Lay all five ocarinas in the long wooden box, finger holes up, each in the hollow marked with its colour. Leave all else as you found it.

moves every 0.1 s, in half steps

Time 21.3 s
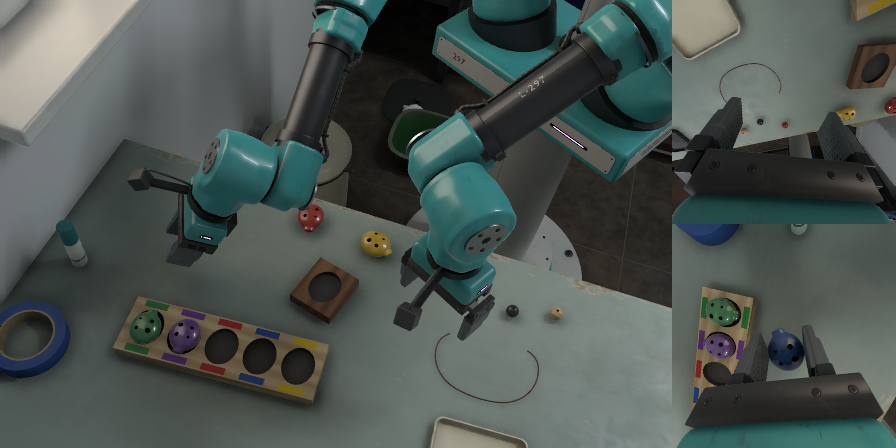C554 R447725399451587491484501599043 L539704366499600500434500575094

R543498445498464501500
R543500445500464500500
R541502446501462502500
R541500446499462503500
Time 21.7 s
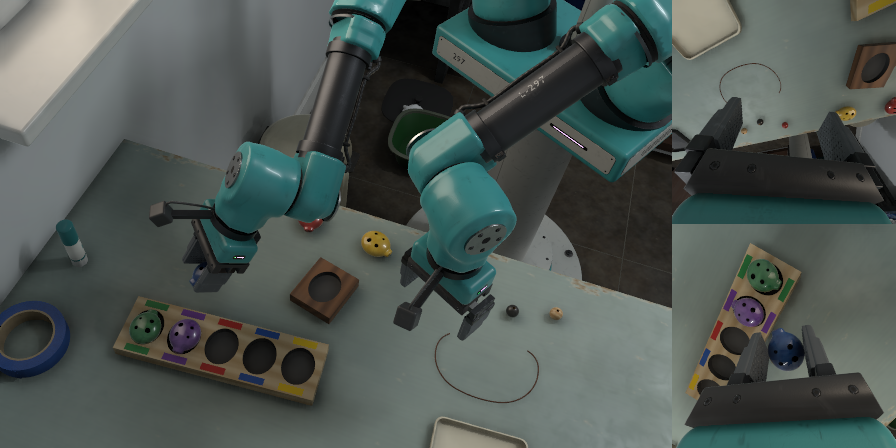C554 R456725386454586477457501590043 L539704366499600500434500575094

R543500445498464501500
R543500445500464500500
R543500445501462502500
R541500446499462503500
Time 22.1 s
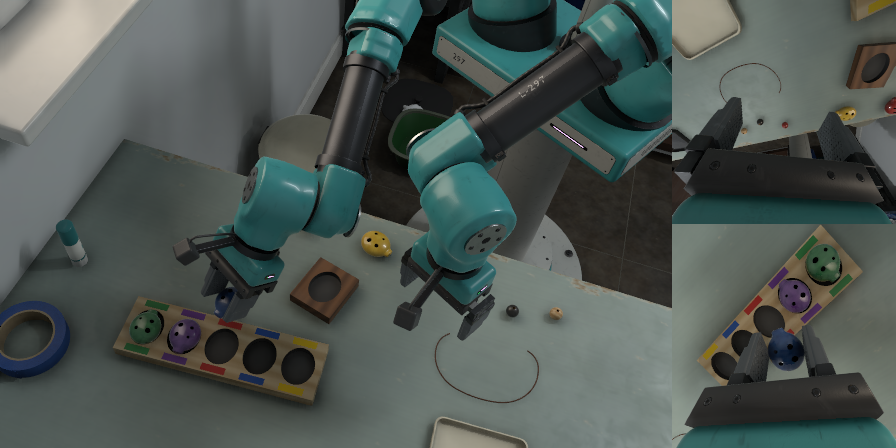C554 R466725374462586465433501574043 L539704366499600500434500575094

R543502445499464503500
R544504447501464502500
R543508449500464500500
R532510462498470501500
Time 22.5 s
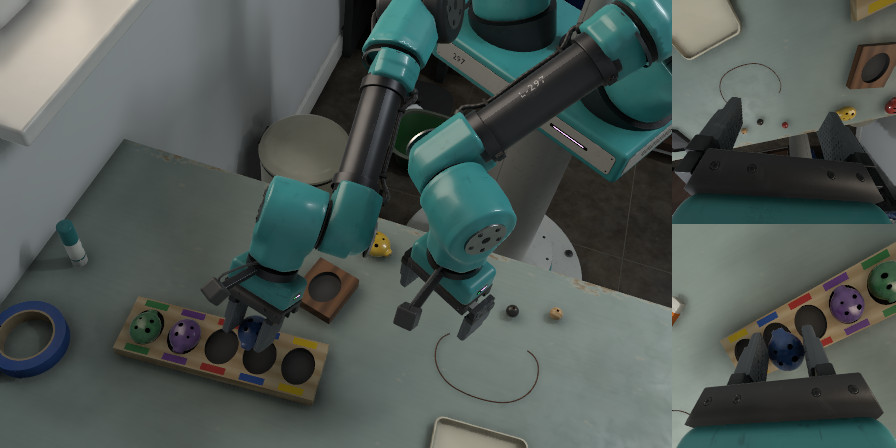C554 R475726363472585455415501553043 L539704366499600500434500575094

R519514478499478503500
R507508491500488500500
hold
hold
